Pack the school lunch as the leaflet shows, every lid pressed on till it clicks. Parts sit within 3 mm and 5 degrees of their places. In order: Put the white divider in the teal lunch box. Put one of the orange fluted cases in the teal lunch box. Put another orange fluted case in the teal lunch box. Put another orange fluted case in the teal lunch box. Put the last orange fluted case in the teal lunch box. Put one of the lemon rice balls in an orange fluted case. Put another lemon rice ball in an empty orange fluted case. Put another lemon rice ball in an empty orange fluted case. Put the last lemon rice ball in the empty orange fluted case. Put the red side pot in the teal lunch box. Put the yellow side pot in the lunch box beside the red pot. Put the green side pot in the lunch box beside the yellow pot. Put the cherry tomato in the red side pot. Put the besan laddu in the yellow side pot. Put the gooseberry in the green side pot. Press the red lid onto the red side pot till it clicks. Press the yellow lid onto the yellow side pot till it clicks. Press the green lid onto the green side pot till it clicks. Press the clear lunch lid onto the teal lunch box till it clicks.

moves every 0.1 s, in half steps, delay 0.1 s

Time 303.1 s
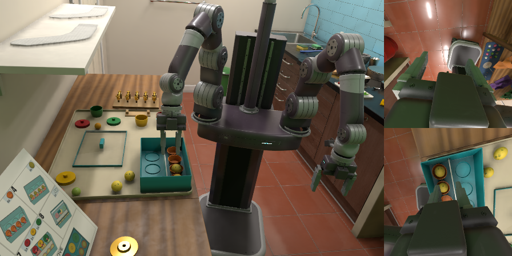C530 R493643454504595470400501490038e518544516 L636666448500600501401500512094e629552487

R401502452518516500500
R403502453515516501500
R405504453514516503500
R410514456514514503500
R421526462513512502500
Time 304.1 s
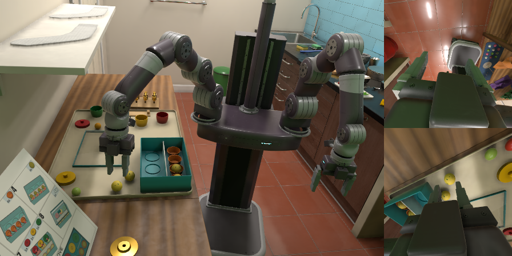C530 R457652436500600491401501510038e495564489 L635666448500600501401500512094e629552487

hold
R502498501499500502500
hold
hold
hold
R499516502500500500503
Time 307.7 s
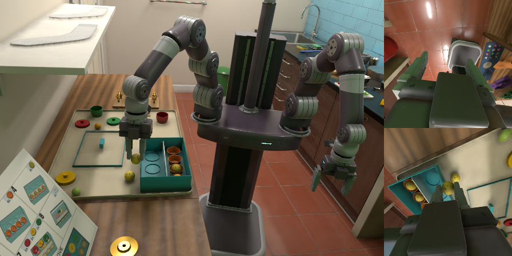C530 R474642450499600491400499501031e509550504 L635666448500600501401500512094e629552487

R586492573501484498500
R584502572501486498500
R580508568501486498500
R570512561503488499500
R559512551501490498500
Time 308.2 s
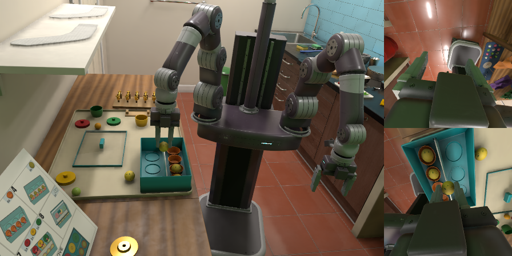C530 R493642466500600491401499489031e520544517 L635666448500600501401500512094e629552487

R543508538501492498500
R529506526
R516504517
R507502508500498500500
hold
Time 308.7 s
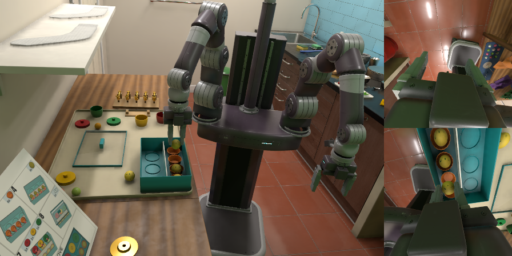C530 R501644474501600491401500485031e525542525 L635666448500600501401500512094e629552487

hold
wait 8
R499528502
R499558502
R498568504
R499560502
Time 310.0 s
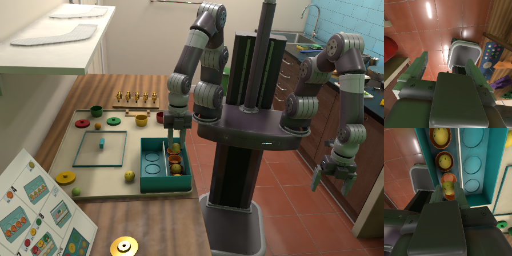C530 R501652474501600492401500484031e522544518 L635666448500600501401500512094e629552487

R501546503
R501530503
R501514503
hold
hold
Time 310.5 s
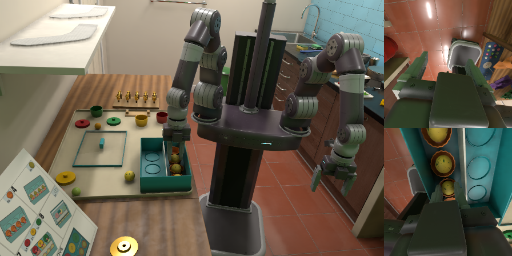C530 R501661474501600491401500484031e519546513 L635666448500600501401500512094e629552487

hold
R499498502500500500510
R499498502500500500507
hold
hold
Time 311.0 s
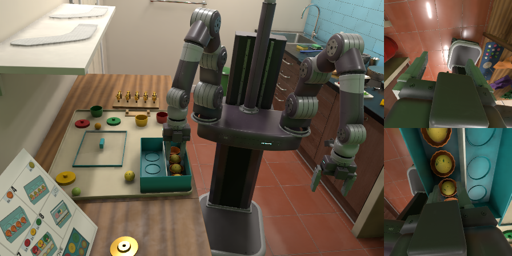C530 R501661474501600491401500484038e519546513 L635666448500600501401500512094e629552487

R502484501
R502458501
R496430498
R488412494500502500500
R478422486500510500500
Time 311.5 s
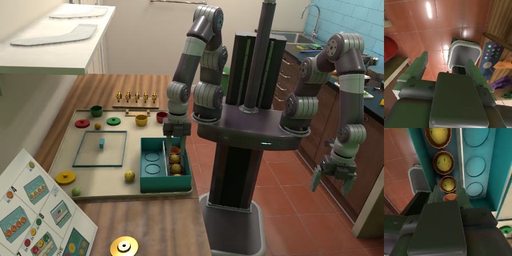C530 R501651473501600491401499484038e523543521 L635666448500600501401500512094e629552487

R472452484501524498500
R465482480501534498500
R457496474500538500500
R452500471500538500500
R452500471498538499500
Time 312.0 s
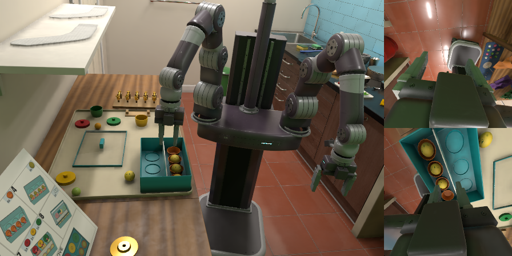C530 R493642469500600491400500506038e522543520 L635666448500600501401500512094e629552487

R453498469498538499500
R453498469498538499500
R452500471500538500500
R452500471500538500500
R454500472499538502500
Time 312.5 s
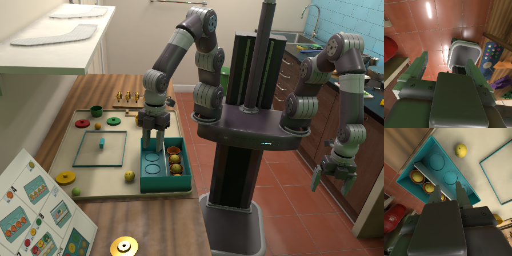C530 R481642460498600492408502540038e514546511 L635666448500600501401500512094e629552487

R459502475497538501500
R461510475498536499500
R457520474498534499500
R456530475499530502500
R465534480499524502500
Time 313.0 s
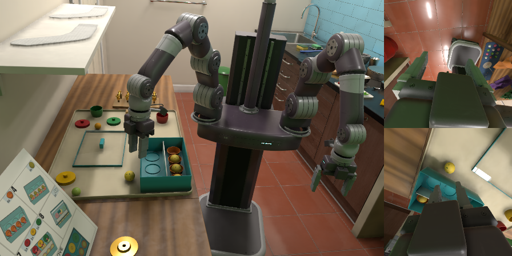C530 R468646452496600493428502570038e505552501 L635666448500600501401500512094e629552487

R478532486499516502500
R488524494500510500500
R495516497500506500500
hold
hold
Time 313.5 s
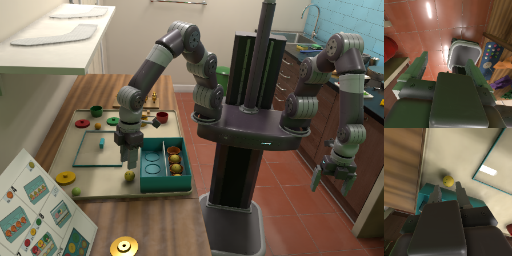C530 R463653449495600494437502578038e501556497 L635666448500600501401500512094e629552487

hold
hold
R499498502
hold
hold
hold
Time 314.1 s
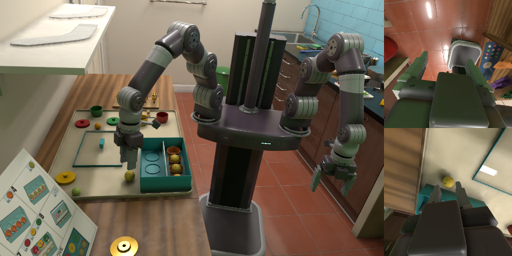C530 R463653449495600494437502578038e501556497 L635666448500600501401500512094e629552487

R502516501497500501503
R500536500
R499544502
R498538499
R500528500
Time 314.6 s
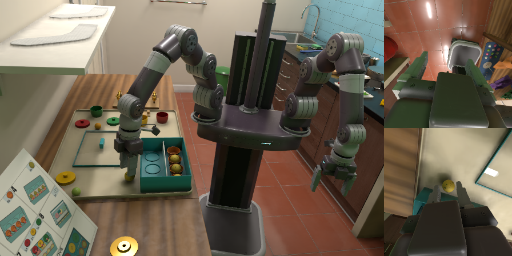C530 R463661448495600493437502578041e499559494 L635666447500600501401500512094e629552487

R500516500500500500500
R501506503
hold
hold
hold
R500498500500500500497
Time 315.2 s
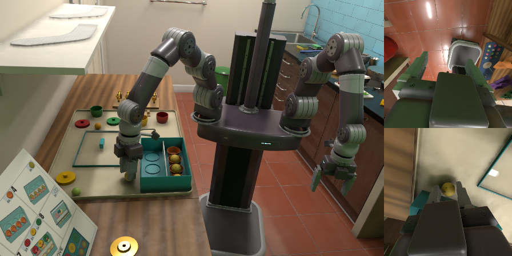C530 R463663448495600493437502578041e498561493 L635666448500600501401500512094e629552487

R500500500500500500496
hold
R502498501500500500497
hold
R501496503500500500497
